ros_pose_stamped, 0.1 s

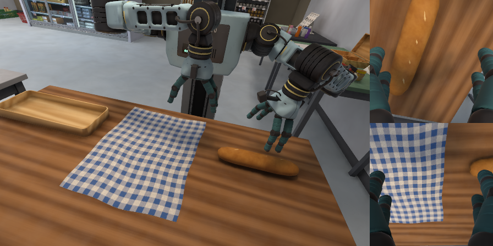R 408 52 174, 0 0 -100, 0 100 0, 112, tips 19 -66 131, 19 66 131, -19 66 131, -19 -66 131. L 398 276 121, -3 -20 -98, -91 -40 12, 112, tips 19 66 131, 19 -66 131, -19 -66 131, -19 66 131. Base. Camera 891 140 452, -78 -17 -60, -28 96 9
right_pose: {position: {x: 0.4078, y: 0.0522, z: 0.1738}, orientation: {x: 0.000, y: -1.000, z: 0.002, w: 0.001}}
right_gripper: {position: 0.1117}
right_thumb: {thumb_x: 0.0186, thumb_y: -0.0658, thumb_z: 0.1312}
right_index: {index_x: 0.0186, index_y: 0.0657, index_z: 0.1312}
right_middle: {middle_x: -0.0186, middle_y: 0.0657, middle_z: 0.1312}
right_ring: {ring_x: -0.0186, ring_y: -0.0657, ring_z: 0.1312}
left_pose: {position: {x: 0.3984, y: 0.2761, z: 0.1211}, orientation: {x: 0.836, y: -0.539, z: 0.041, w: 0.096}}
left_gripper: {position: 0.1117}
left_thumb: {thumb_x: 0.0186, thumb_y: 0.0660, thumb_z: 0.1311}
left_index: {index_x: 0.0186, index_y: -0.0661, index_z: 0.1310}
left_middle: {middle_x: -0.0186, middle_y: -0.0661, middle_z: 0.1310}
left_ring: {ring_x: -0.0186, ring_y: 0.0660, ring_z: 0.1311}
base: {forward: 0.0000, left: 0.0000, turn_left: 0.000}

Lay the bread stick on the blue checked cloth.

right_pose: {position: {x: 0.4077, y: 0.0523, z: 0.1737}, orientation: {x: 0.000, y: -1.000, z: 0.001, w: 0.000}}
left_pose: {position: {x: 0.4174, y: 0.2728, z: 0.1252}, orientation: {x: 0.782, y: -0.620, z: 0.033, w: 0.059}}
base: {forward: 0.0000, left: 0.0001, turn_left: 0.000}
